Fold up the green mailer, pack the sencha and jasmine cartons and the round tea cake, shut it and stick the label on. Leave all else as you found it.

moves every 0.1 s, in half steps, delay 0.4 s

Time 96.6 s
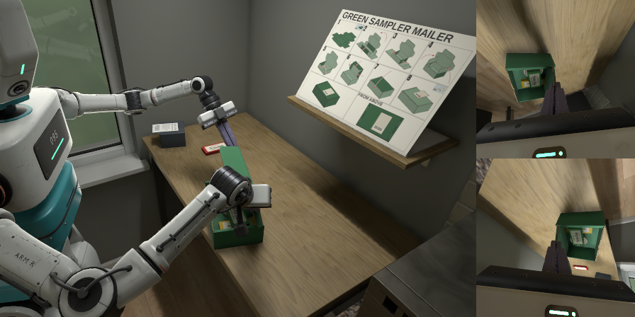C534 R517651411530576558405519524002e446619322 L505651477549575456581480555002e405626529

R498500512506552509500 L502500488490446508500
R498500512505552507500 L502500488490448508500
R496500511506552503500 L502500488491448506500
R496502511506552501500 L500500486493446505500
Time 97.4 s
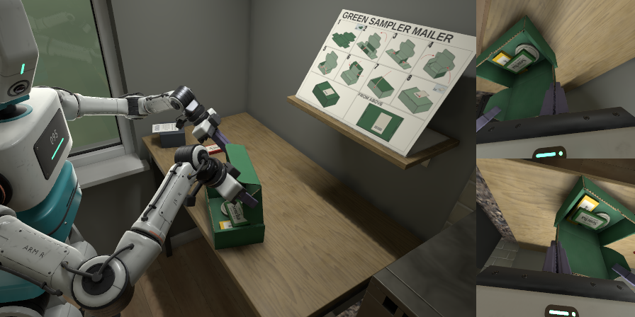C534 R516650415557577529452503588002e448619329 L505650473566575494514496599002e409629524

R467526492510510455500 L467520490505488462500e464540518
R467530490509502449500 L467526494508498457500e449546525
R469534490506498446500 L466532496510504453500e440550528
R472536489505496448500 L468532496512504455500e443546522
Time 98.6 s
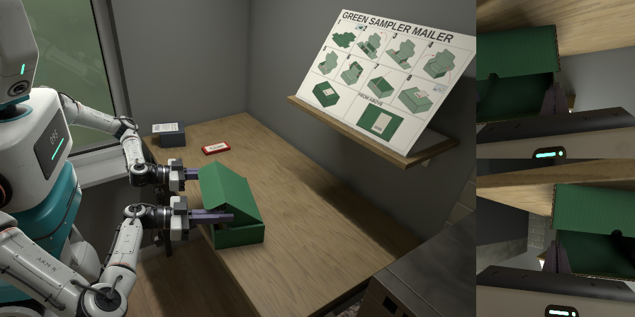C534 R501663415598510518483496598002e439643329 L491663467597509522478503598002e394652521

hold
R494498499500500502500 L496500499500502502500
R475496492495496507500e501486482 L474496499500506510500
R456494486489490516518e500476465 L453494500502510521476
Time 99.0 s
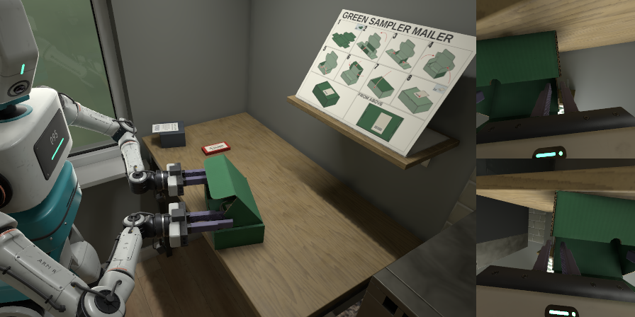C534 R501665415598504518482497598024e438645330 L490665467598503521478503598024e393653520

R461492491485490526500e506468468 L465494514500514533500e482450554
R476494498480492535500e515462486 L488496532496514544500e489428561
R487494504475494540500e524456500 L503498541495514550500e489416559
R487494506472494542500e528454511 L507500542495516552500e489412551
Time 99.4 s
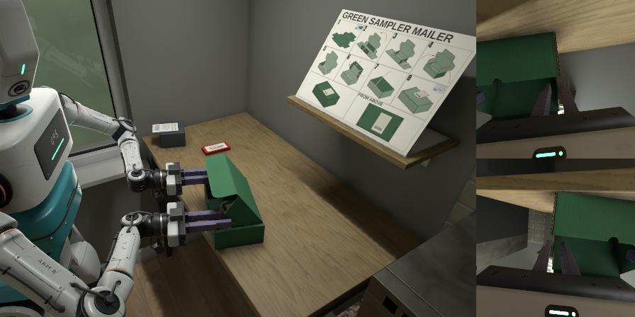C534 R498665414598506519481498598024e438643328 L488665467598506519480502598024e392652522

R487490506468492541500e531448520 L520500534485516550500e495418538
R482486507464490542500e534442528 L545500520469512549500
R476476508462484540500e531438532 L567498510455508547500
R470454511459472527500e528430527 L579494502448506543500e542488481
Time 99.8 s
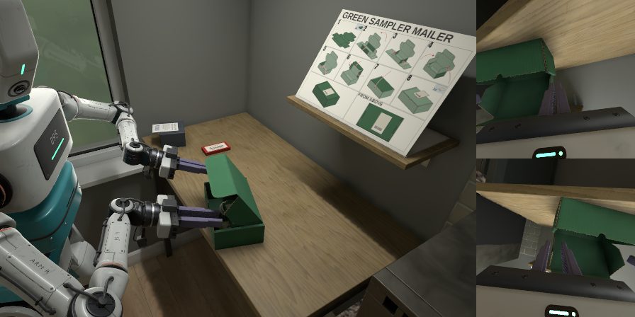C534 R492663413592533522474507596038e441635324 L484664473593536509491499600000e389638535

R465438514457462515500 L580490496448506542500e559504464
R467438516460460509500 L572494495453506538500e567498457
R471444513464462506500 L566490495456504533500
R471442513462462506500 L561498487461504528500
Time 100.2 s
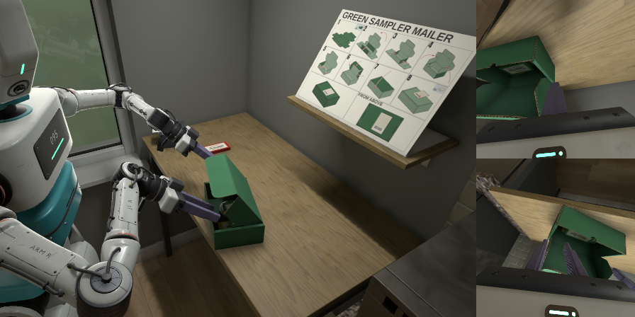C534 R488659415575564517461522589042e448623329 L493663479574566490498517598000e391624539

R469434515460458505500 L560512470467504525500
R472434521459454505500 L553528451476502518500
R486446532460456505500e499420540 L541546432488500510500
R508464548466460506500e497430550 L529556428
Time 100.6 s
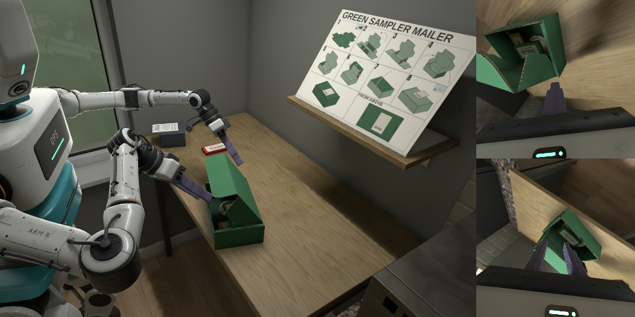C534 R481646418565574516436542564042e451608334 L510661478552576461492551586000e405623530

R535488567473466505500e500464559 L521550439
R553508579479470504500 L514536458
R559516580483474503500 L505518481
R554514575486476501500 L501504496
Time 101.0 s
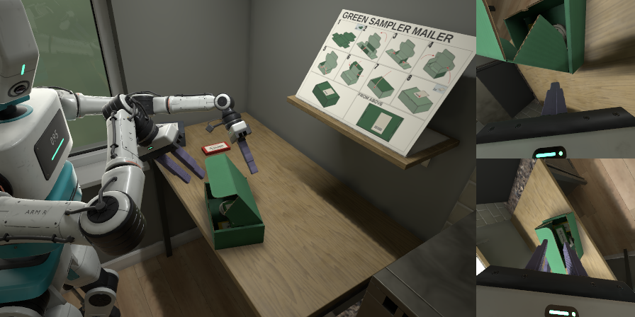C534 R476632423557581512419553525042e452592342 L521666467540573445486565575000e420624513

R542512560490480500500
R531508540494488499500 L500502502
R517504517498494498500
R505502505500498498500
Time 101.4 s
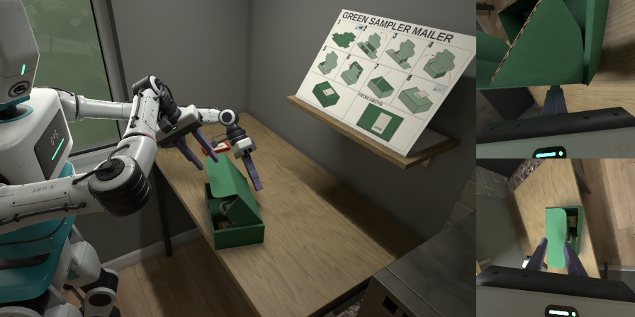C534 R486632439550586510414551495042e452588358 L525673457540573445485564575000e423626506

hold
hold
hold
R506524501 L491512492
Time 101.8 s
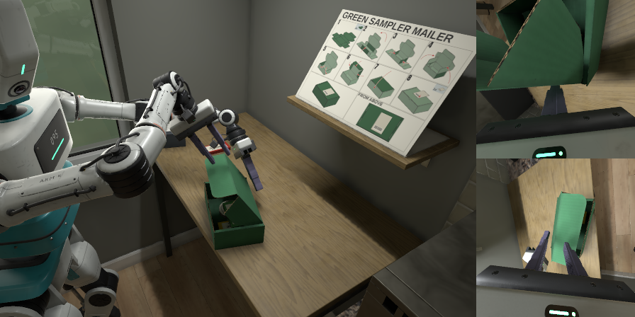C534 R492634448549587509415550483042e451588368 L525673458541573445485564575000e423626506

R508546501 L484524485500498500500
R498548498 L490520490
R486540498
R480540496
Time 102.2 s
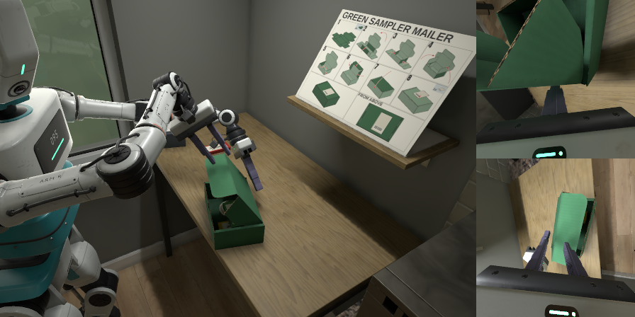C534 R492634448549586510415550483042e451588368 L524673457541573445485564575000e423626506

R482542497
R490544498e503516496
R500544500e502516498 L500500500
R512542502e502522502
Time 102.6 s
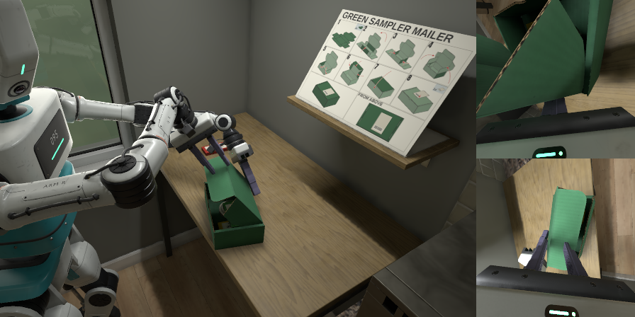C534 R491644448549586510415550483042e452593367 L522677456541573446485564575000e421629508

R518542503e500520500
R514542502
R506542499
R496546497
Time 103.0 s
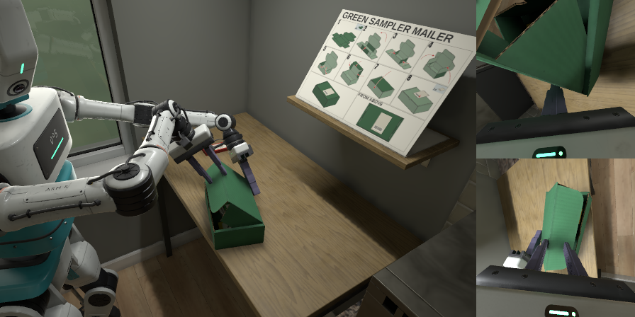C534 R490653448549586510415550483042e453597366 L522676456541573446485564575000e421629508

R491544496499500504507
R487532496498500512500
R485518495496500524500
R483506495492500533500
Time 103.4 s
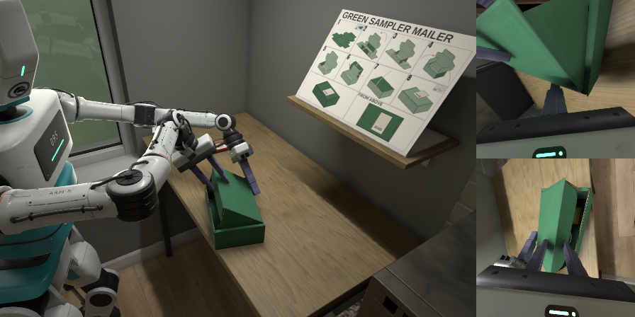C534 R491662448549586510415550483043e453602366 L522676456541573446485564575000e421629508

R480502496491500537500
R480512496494500532500
R484524497496500520500
R488528498
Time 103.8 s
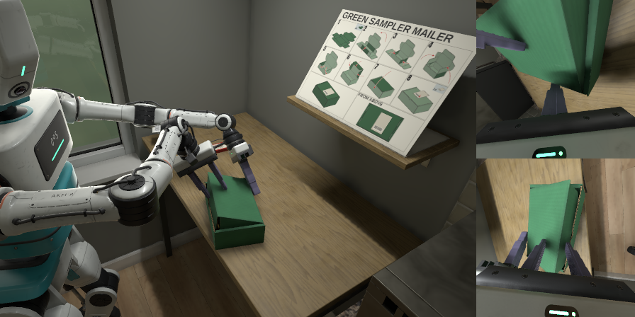C534 R488667447539592508410540482051e453605367 L522677456541573446485564575000e421629508

R492530499 L502496502
R494530499500500502500 L504480513
R496526499 L503462527
R498516500 L489450537e493472529
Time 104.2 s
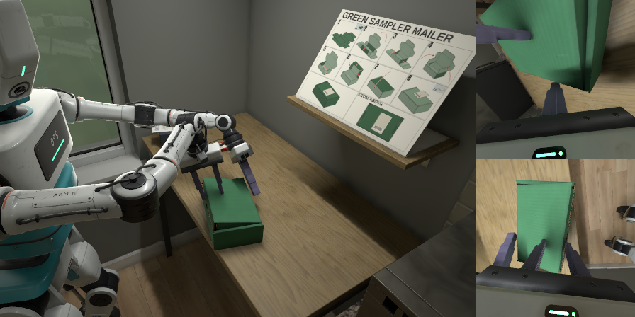C534 R485670446521598504404522481050e452606371 L522677456541573446485564575000e421630508

R500502500500500498500 L475446540
R500472500502500490500 L473454536
R502440500504500480500 L481466525
R502428500504500478500 L490480510
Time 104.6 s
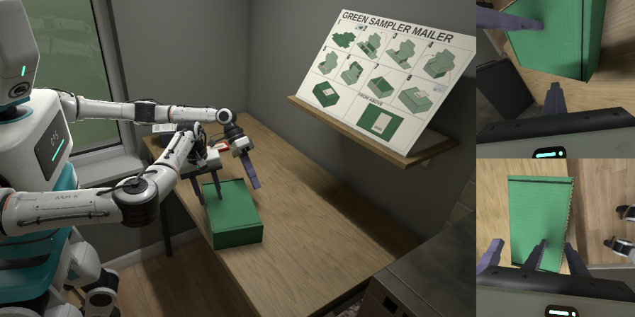C534 R484676446521598504404521481050e452610370 L523671460541573446485564575000e421627509

R500440500505500483500e502460486
R502466500502500490500e501478494
R502490500501500496500e500496498
Re500496500
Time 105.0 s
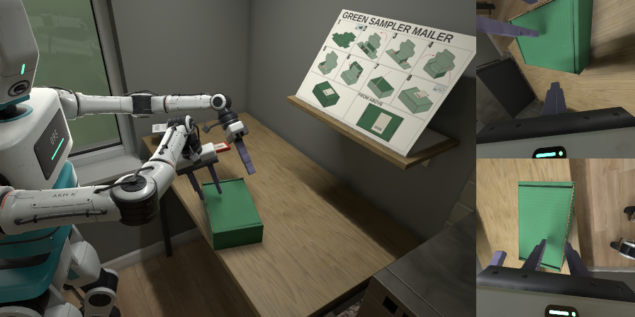C534 R484667446531595506407531481050e453606368 L518662467541573446484564575000e417624517

hold
hold
hold
Le501512492
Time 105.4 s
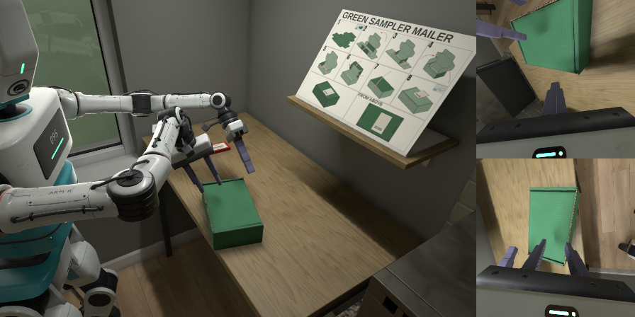C534 R484661446537593508409538482050e453601366 L518662467541573446485564575000e417623518

Le503528482
Le504532478
Le504532476
Le505530474
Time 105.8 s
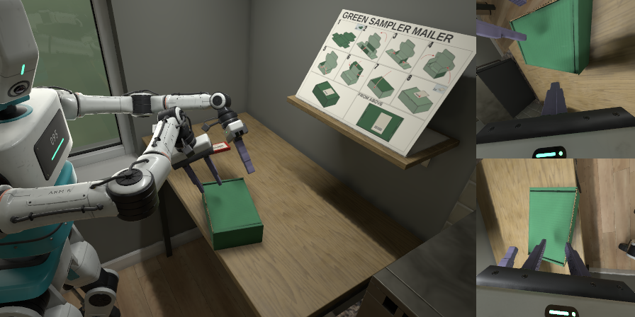C534 R484661446537593507409538482050e453601366 L518662467541573446485564575000e417623518

Le507528473
Le506528468
Le506526467
Le506522468
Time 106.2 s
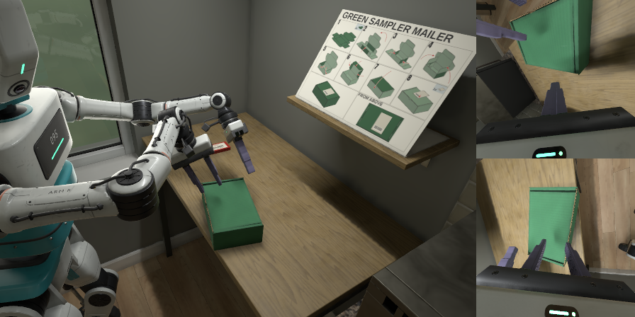C534 R484661446537593507409538482050e453601366 L517662466541573446485564575000e417630513

hold
hold
hold
R501498482506510501500 L479500525498492498540
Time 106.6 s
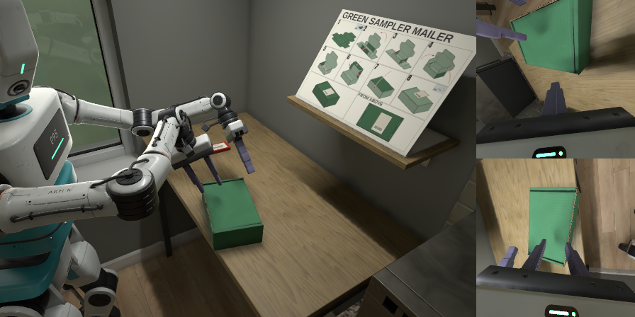C534 R484661446537593508409538482050e453601366 L517662466541573446485564575000e419636507

R501498460512524500500 L454500551497482495500
R503498440516536499500 L437500568497476495500
R505496428520542500500 L430500575497472495500
R504496419524546500500 L427502578497472495500
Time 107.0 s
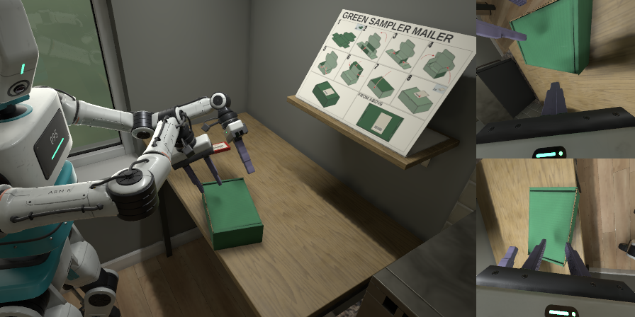C534 R484661446537593508409538483050e453601366 L517662467542573446484564575000e419637504

R505498416524548500500 L427500578495472495500e407538542
R505498416524548502500 L427500578494472497500
R505498418524550502500 L427502578494472497500
R505498418522550500500 L427500578497472495500
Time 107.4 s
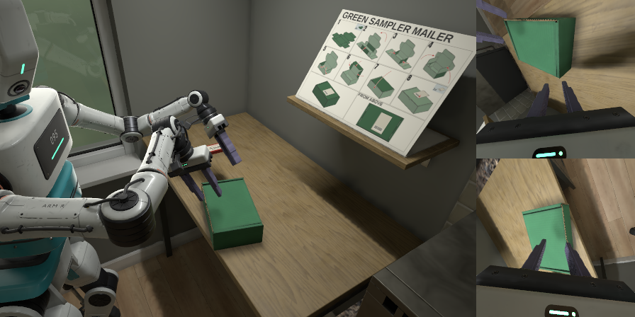C534 R485660432540591510409538515050e454603352 L503662482555570454473567569040e403649516

R507496416522548500500 L427500580497472495500
R505496416524548500500 L427502580495472495500
R505498416524548500500 L425502580495472495500
R505498416522548500500e460504430 L425500580497470495500e409516488
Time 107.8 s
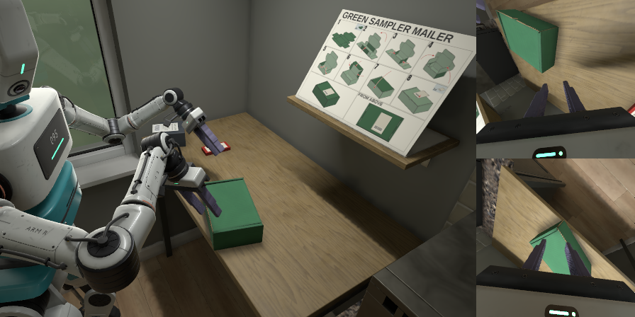C534 R486660413544589512422531554050e451607333 L487662500566566465461570560040e381656525

R505498418522548500500e457500433 L423500578497470495500e417522473
R506498422522546500500 L422502575497468495500
R505498428520542502500 L418504575495466495500
R504498444516532501500 L412504570495466495500
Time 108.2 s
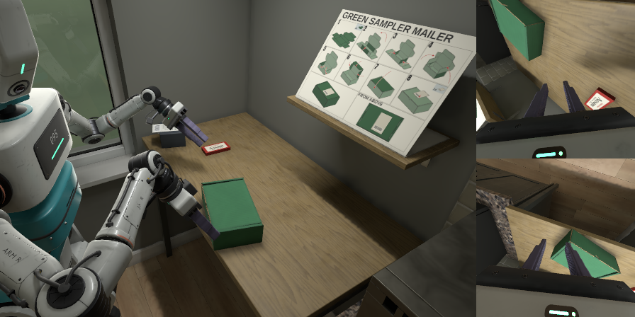C534 R487659394549587511448518583050e443611315 L471662518575562478453574548040e358658528

R503498462510522500500 L409504565495464495500
R502500480504512501500 L406506560495462495500
L404506558495462493500
L403506556495462493500
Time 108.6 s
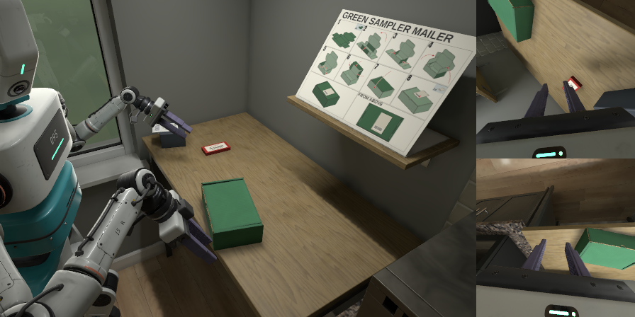C534 R488658378552585509478503598050e433611301 L453662534581559496446577533040e340663520

L399506553495462493500
L399504553495460493500
L401508553495460495500
L414520550497466495500
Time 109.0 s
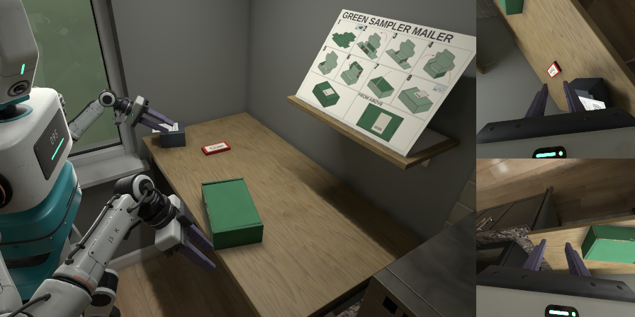C534 R488658374552585508486500599050e430611298 L432663547582554516443581515040e326668505

L435532543497472495500
L470544529498482498500
L499548516
L507530505
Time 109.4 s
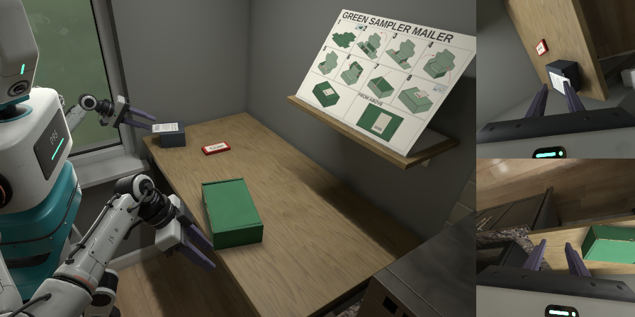C534 R488658374552585508486500599050e430611298 L411664558577552538446584496040e317670487

L504510501
hold
hold
L515500507
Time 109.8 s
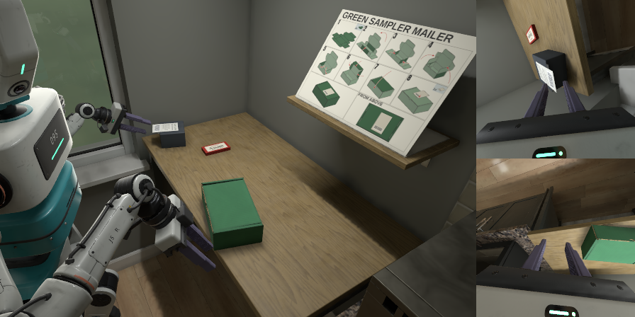C534 R488658374552585508486500599050e430611298 L405673564574551545448585490040e318671478

L530500512
L536502513
L533502510
L519500505
hold
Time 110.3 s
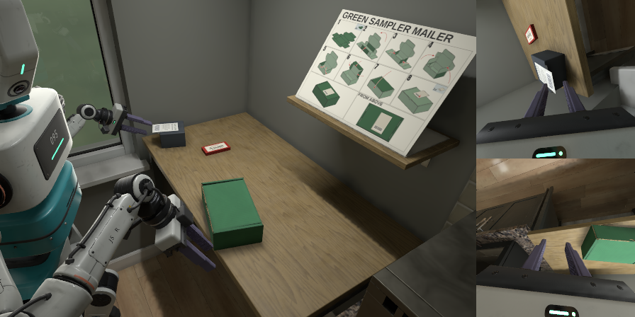C534 R488658374552585508486500599050e430611298 L407673564574551545448585490040e319672478

hold
L500500500500500500460
hold
hold
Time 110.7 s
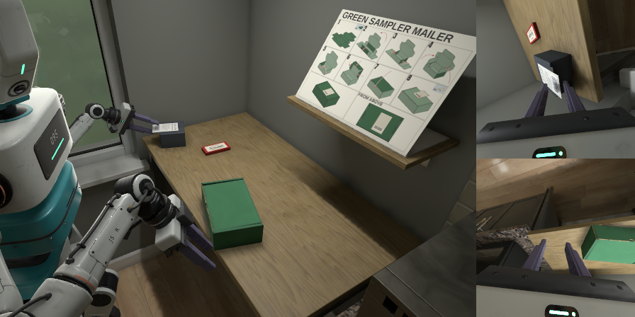C534 R488658374552585508486500599050e430611298 L414673566573551545448585490040e324674483

hold
hold
hold
R500500502 L496514499
L498500500
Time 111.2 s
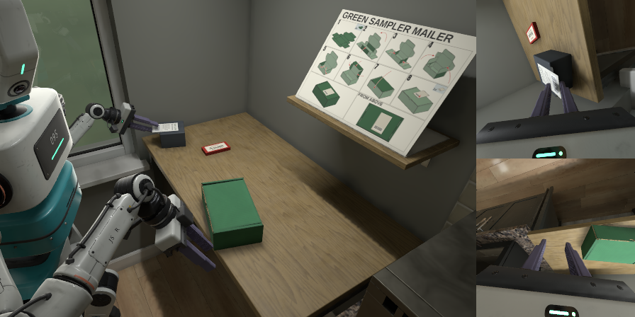C534 R488658374552585508486500599050e430611298 L414674566573551545447585490013e324674483

L502482500
L506458501
L510444502
L514438502
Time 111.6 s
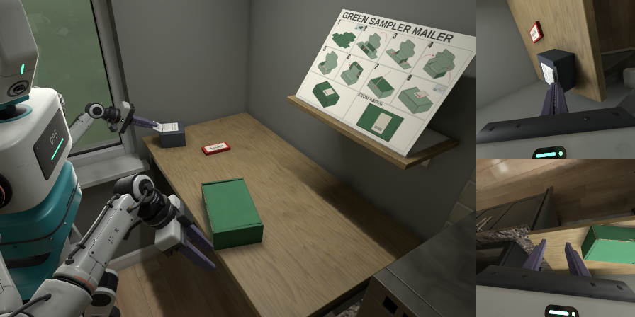C534 R488658374552585508486500599050e430611298 L414671567575549546450586491000e324674483

L518434503
L516440503
L512450502
L506470501
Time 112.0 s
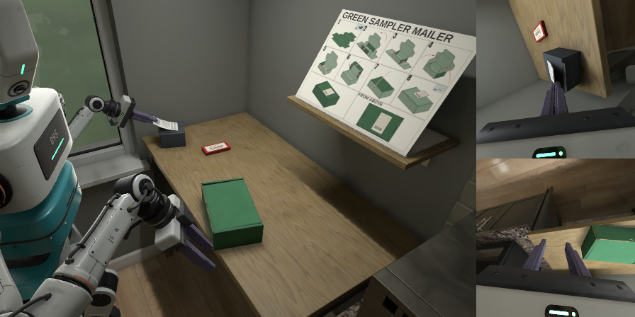C534 R488658374552585508486500599050e430611298 L415664567573551545448585490000e325673490

hold
hold
hold
hold
